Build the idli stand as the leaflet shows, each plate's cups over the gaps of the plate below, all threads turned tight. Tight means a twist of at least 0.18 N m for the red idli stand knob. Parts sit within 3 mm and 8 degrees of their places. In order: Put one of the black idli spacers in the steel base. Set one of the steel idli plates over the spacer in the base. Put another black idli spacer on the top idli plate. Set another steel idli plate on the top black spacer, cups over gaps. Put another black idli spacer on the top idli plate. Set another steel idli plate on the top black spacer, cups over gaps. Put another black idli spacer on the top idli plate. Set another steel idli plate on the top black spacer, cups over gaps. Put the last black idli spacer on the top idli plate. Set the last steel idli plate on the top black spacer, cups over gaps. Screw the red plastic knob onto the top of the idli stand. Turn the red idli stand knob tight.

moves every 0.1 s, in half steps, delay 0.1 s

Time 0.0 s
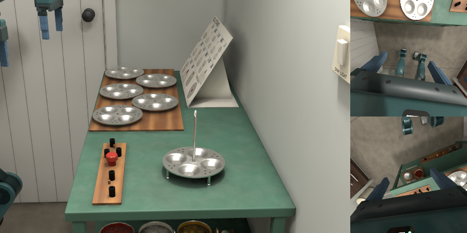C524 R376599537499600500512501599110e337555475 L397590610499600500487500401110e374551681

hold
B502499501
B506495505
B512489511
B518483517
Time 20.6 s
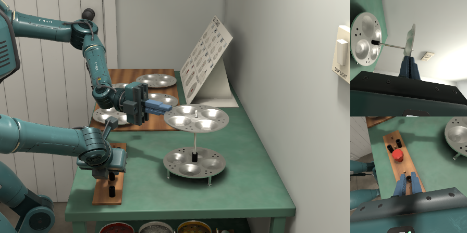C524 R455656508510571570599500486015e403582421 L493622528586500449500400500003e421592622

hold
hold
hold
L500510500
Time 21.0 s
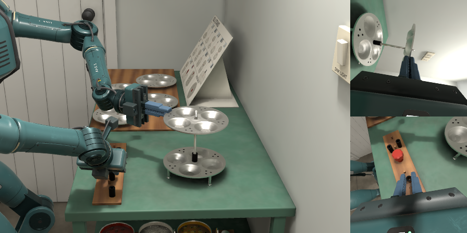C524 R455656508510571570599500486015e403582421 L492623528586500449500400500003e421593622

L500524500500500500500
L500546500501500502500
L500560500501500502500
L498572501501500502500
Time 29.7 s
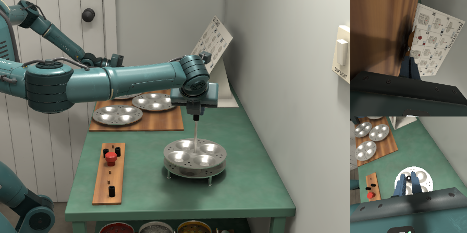C524 R510622522509571570599500486015e438578450 L463651695597525504525403500003e355587681

R503562501
R500574500e503526505
R500574500e503526507
R500566500
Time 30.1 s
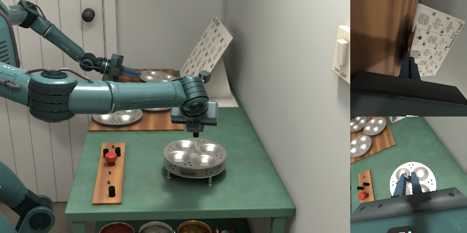C524 R510635522509571570599500486015e438583451 L463651695597525504525403500003e355587681

R500556500
R502536499
R500520500
hold
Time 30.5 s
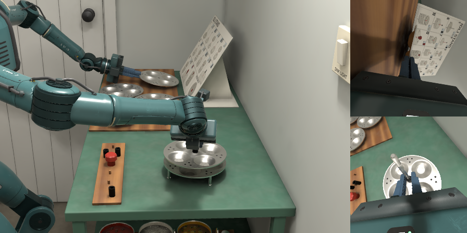C524 R510643522510571570599500486015e439587453 L463651695597526504526403501003e355587681

R500504500
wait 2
R500504500500500500517 L500492500500500496500
L500478500499500489500
L500458500500500478500
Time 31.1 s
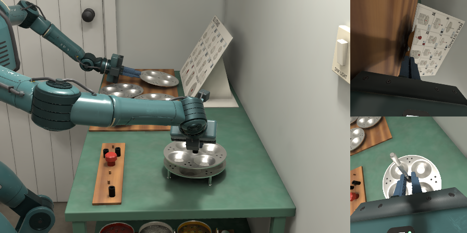C524 R510643522510571570599500486020e438587453 L463651695597524504524403501003e355587681

R499498498 L502440495501502471500
R498490492 L505434478501504471500e496492502
R495480480 L512432455500508476500
R486472465 L519434423499512483500
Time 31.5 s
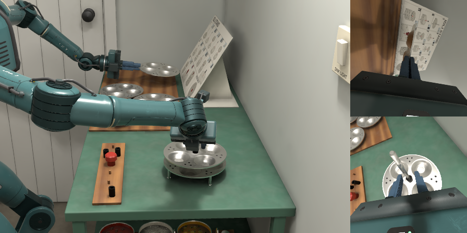C524 R510642520510571570599500486032e438586451 L464637691600504501504400500003e353586681

R470470450 L524438396500516491500
R444482443 L527440379501520497500
R417500437 L528444374500520500500
R397518436 L529450371499522498500
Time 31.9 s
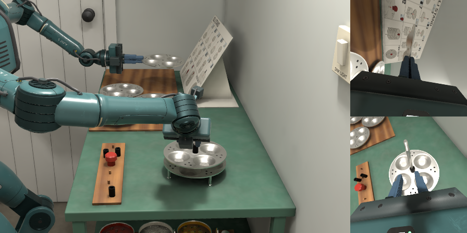C524 R499638509510571570599500486032e427584438 L469625668599501489501400500003e351584681

R388526436 L530456366499522498500e532494498
R384530438 L530458366501522497500e542496495
R384530438 L530462366501522497500e552496493
R388528440 L530468366499522498500e561498489
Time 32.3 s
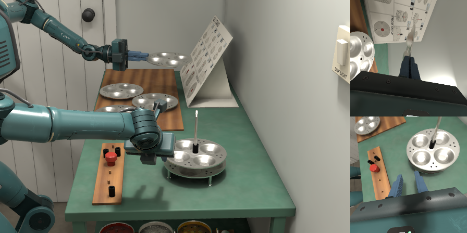C524 R475644496510570570599500486032e407582423 L475616640596500473500400500003e360583681

R396526445 L530470364500522500500e570496484
R420520458 L530474364500522500500e578496478
R447514472 L528478363500522500500e584496471
R476506487 L529482365499522498500e586490466
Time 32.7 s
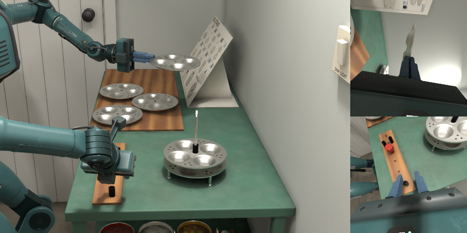C524 R458648487510570570599500486032e391579417 L481611612591501458500400500003e375582676

L528484363499522498500
L530488364500522500500
R500500500 L528490363500522500500
L528492363500522500500
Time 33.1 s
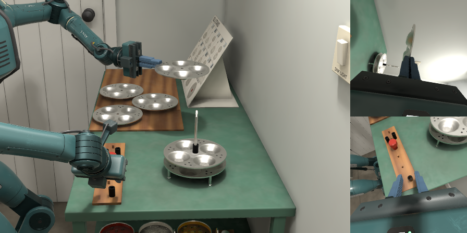C524 R457648486510570571599500486032e390579417 L487609586584501446500400500003e394581666

L528494363499522498500
L529496365499522498500
L527498365500522500500e568514415
L525498371500520500500e560514412
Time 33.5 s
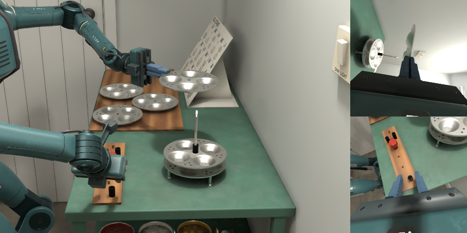C524 R457648486509570570599500486032e390579417 L493607554573500432500400500003e410583649

L525498380500520500500
L519502409500516500500
L513500443500510500500
L505500473
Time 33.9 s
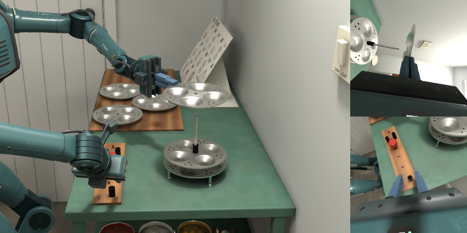C524 R457648486509570570599500486032e390579417 L497607535565501424500400499003e417589635

L503500492
hold
hold
hold
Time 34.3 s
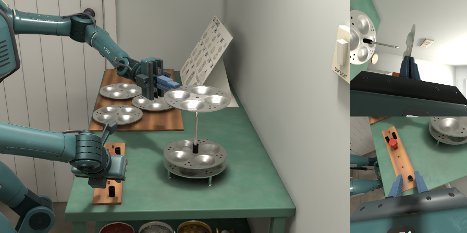C524 R457648486509570571599500486032e390579417 L497607533564501423500400499003e418589634

hold
R500504504 L498520501
R501510506 L498538501
R502520510 L498542501
R502526510497500499500 L500526500
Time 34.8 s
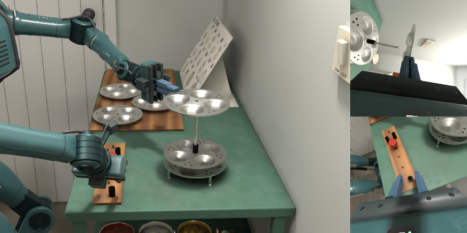C524 R457650487509570570599500486032e392579417 L497613533564501423500400499003e417594634

R502528508 L500514500
R500526504 L500508500
R501518502 L500510500
R500510500500500500468 L499516498
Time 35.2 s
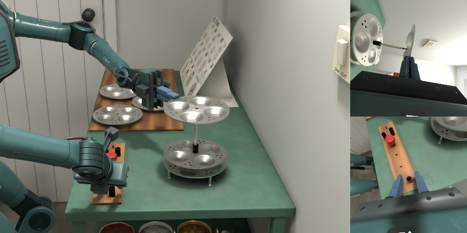C524 R457655489510571570599500486032e394580418 L497615533564501423500400500003e417596633

L498518501
L498518501
L500514500
L499508498
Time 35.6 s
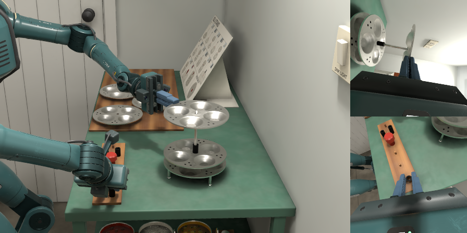C524 R458656489510571570599500486015e395580418 L497619533564501423500400499003e416598632

L502504499
L503502501
L501500502
L497500504
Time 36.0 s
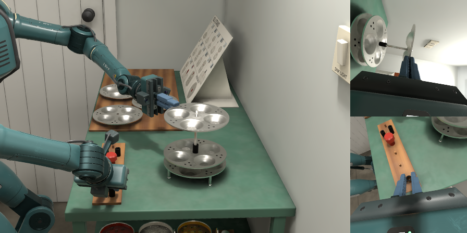C524 R458656489510571570599500486014e395580418 L497620533564501423500400500003e416598632

L496500502
L497500499
L498500496
L500500496
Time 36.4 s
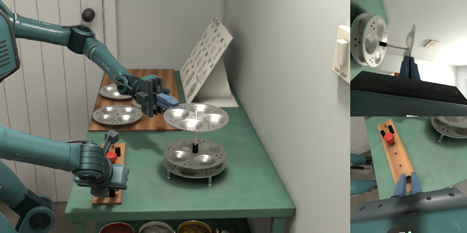C524 R458656489510571570599500486014e395580418 L497621533564500424500400500003e416599632

L504500498
L503502501
L501506502
L498508501
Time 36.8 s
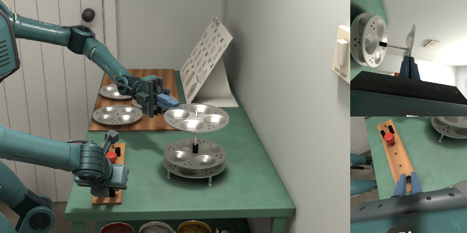C524 R458656489510571570599500486014e395580418 L497621533564500423500400500003e416599632

L498506501
L498502501
hold
hold
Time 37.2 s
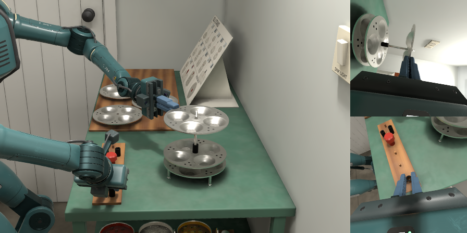C524 R458656489510571570599500486014e395580418 L497622533564501423500400500003e416599632

L500510500
L500526500
L500550500
L500564500
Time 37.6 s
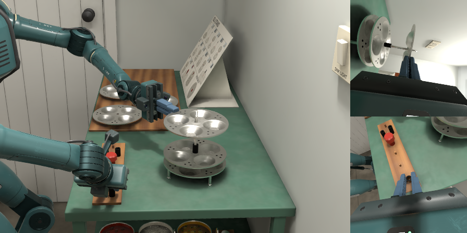C524 R458656489510571570599500486014e395580418 L497629533564500423500400500003e416601630

L499566498
L500558500
L500540500
L500522500
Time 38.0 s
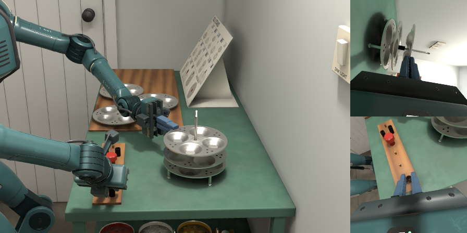C524 R458656489510571570599500486014e395580418 L497639533564500424500400500003e416606626

L500508500
hold
hold
hold
R500490500 L500500500500500500513
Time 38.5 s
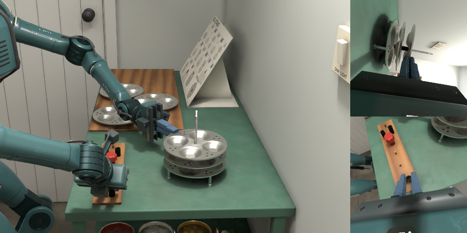C524 R458656489510571570599500486014e395580418 L497640533565500424500400500003e416606625

R503476501
R514454507
R527438516 L499500503
R551426529 L492500511
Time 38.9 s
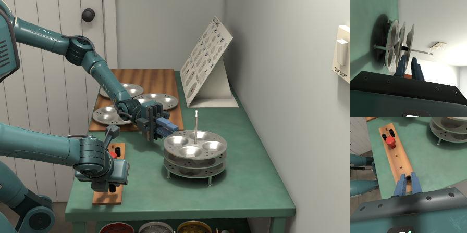C524 R460647490510571570599500486014e394579418 L497640533564500424500400500016e416606625

R573420538 L482498522496498502500
R588416545 L469492541487496510500
R591416547502500499500 L457484558476494520500e467502575
R594416548e584490542 L452472571459492530500
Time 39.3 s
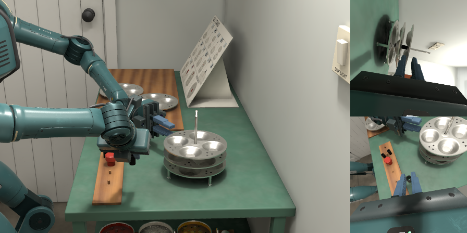C524 R477630499509571570599500487014e407581423 L491639541567498426507401509016e411608636

R593418547e585480548 L452466576446488539540
R590420546e579478555 L452464580437486545500
R582428543e572480559 L451468583433484545500e464506546
R565442534 L453470582432484543500e431520564
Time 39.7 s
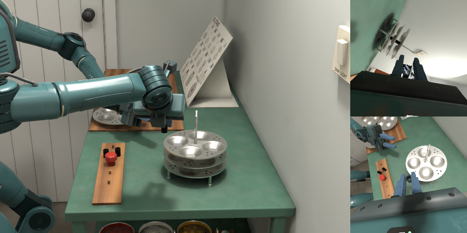C524 R496614508509571570599500487014e424576435 L481632558576490435532420550039e400608652

R543464520 L453474582432484543500e420530560
R520482510 L451480588431482542500e417524555
R506492504 L450480586429480538500e427510546
L451488588429478536500e426508540
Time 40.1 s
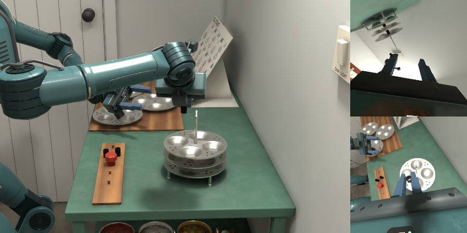C524 R502609511510571570599499487014e429575439 L471627576587487452542466584056e384612663

L451492588428478534500e427504537
R500500500501500502500 L450498590428476530500e427500533
L450502590427474528500
L449506593428472525500
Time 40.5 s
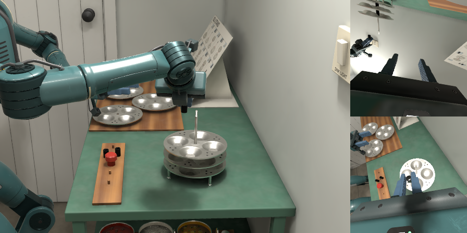C524 R502609511509571570599500486014e429575440 L462626592595489471530515594056e368612670

L447510594427470524500
L445516595428466521500
L444522595426464517500
L443528598429462514500
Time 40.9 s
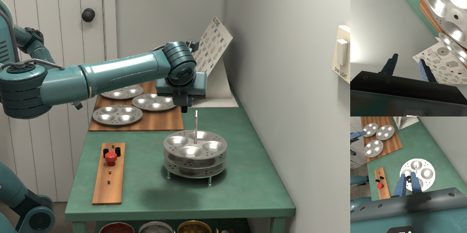C524 R502609511509571570599500487014e429575440 L449630615600499501500569572056e354609675

L442532601430460511500e452468516
L440538602430456507500
L438544603431454504500
L439548600436452501500
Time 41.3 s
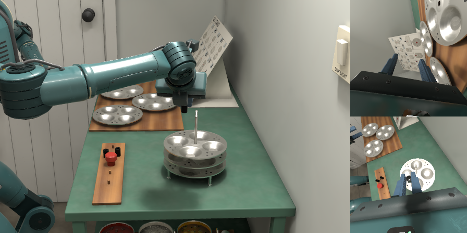C524 R502609511509571570599500487014e429575440 L436637636595512528480594526056e344603678

L442550592443454501500
L454542571458462500500
L470530548471474500500
L485516525487486500500
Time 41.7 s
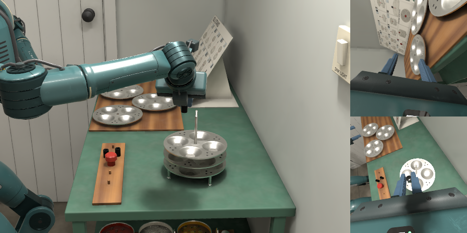C524 R502609511509571570599500487014e429575440 L427645650585524546477597492056e339598679

hold
hold
L502500499500500500500
R503502505
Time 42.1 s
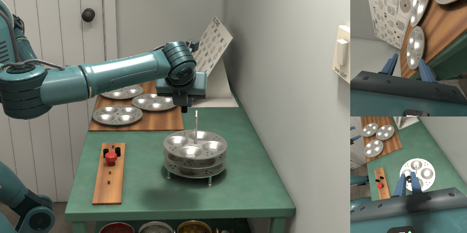C524 R502609511509571570599500487014e429575440 L426647652584526548478597487056e339598679

R520506528 L503506501
R540510552 L506512504
R543508557 L511520508
R534506544 L514522511
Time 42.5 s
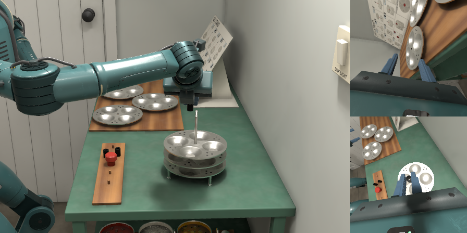C524 R509611520509571570599501487014e436575447 L427650653584526548478597487056e340599678

R519506522 L516518510
R508508507 L519510511
R500508500 L517506512
R499510498 L513502509
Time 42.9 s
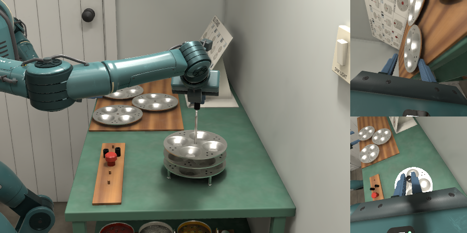C524 R510612522509571570599500487014e438576451 L431651655584526548478597487055e341601678

R499514498 L510502506
R500520500 L509502505500500500460
R500520500 L505502502500500500460
R500518500 L501502502500500500460
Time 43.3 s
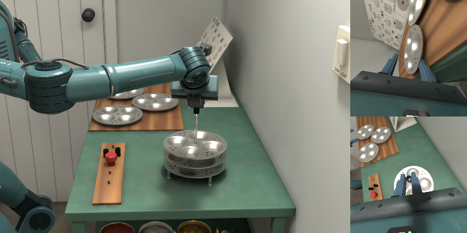C524 R510615522509571570599500487014e438578450 L432651656584526548478597487055e341601678

R503512501
R503508501 L500502500
L500500500500500500460
R501502502 L500500500500500500463
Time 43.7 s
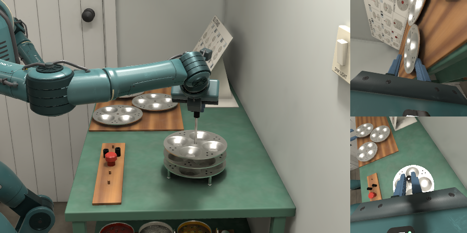C524 R510617522509571570599500487014e438578451 L432652656584526548478597487023e341601678

R499502503
R496502502
R497502499
R498502496
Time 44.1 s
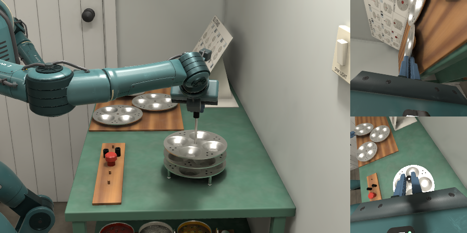C524 R510618522509571570599500486014e437578450 L432652656584526548478597487003e341601678

R501500497
R503500496
R504502498
R503502501
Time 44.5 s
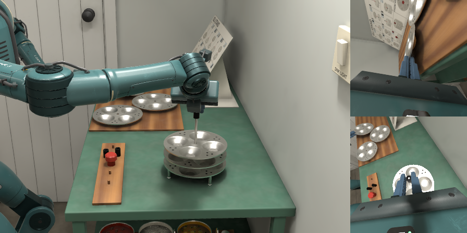C524 R510618522509571570599500487014e438579450 L432652656584525548478597487003e341601678

R501504502
R498506501
hold
R500502500
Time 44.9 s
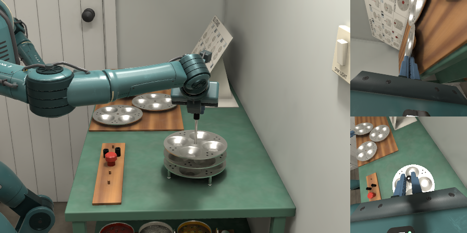C524 R510619522509571570599500487014e438579450 L432652656584525548478597487003e341601678

hold
hold
R500512500
R500528500e500504500
R500550500
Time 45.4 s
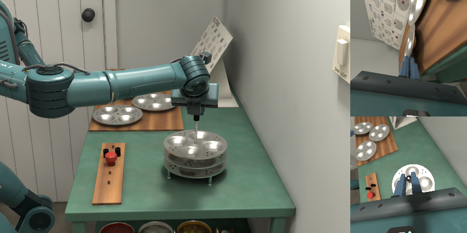C524 R510622522509571570599500487014e438580450 L432652656584525548478597487003e341601678

R502562499
R500568500
R500558500
R500540500
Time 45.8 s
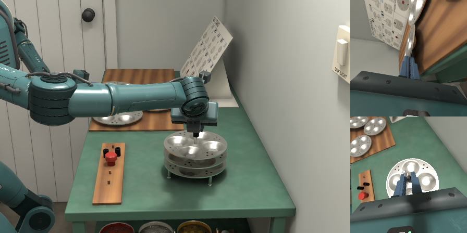C524 R510634522509571570599500487014e438585451 L432652656584525548478597487003e341601678

R500522500
hold
R500504500
hold
hold
